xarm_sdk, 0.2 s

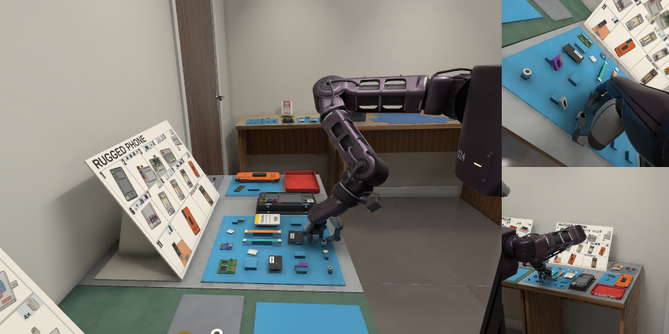R 391 -13 10, -1 0 -100, 100 9 -1, 9, tips 14 24 90, 15 55 91, 5 36 62, -8 34 55, -18 33 50. Base. Camera 432 606 411, 18 -93 -32, -98 -18 -4
arm.set_servo_cartesian([391.3, -12.9, 9.8, -179.5, 0.0, 95.2])
arm.set_gripper_position(93)
arm.move_thumb(14.3, 24.1, 90.1)
arm.move_index(14.9, 54.7, 91.2)
arm.move_middle(5.5, 36.3, 62.5)
arm.move_ring(-8.3, 33.8, 55.3)
arm.move_little(-17.9, 32.8, 49.9)
base.move(0.0, 0.0, 0.0)

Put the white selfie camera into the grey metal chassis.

arm.set_servo_cartesian([391.0, -13.0, 9.2, -179.5, 0.0, 95.2])
arm.set_gripper_position(35)
arm.move_thumb(14.3, 28.1, 90.1)
arm.move_index(14.9, 50.7, 91.2)
arm.move_middle(5.5, 36.4, 61.9)
arm.move_ring(-8.3, 33.7, 55.1)
arm.move_little(-17.7, 32.8, 49.9)
base.move(-0.2, -0.1, 0.0)
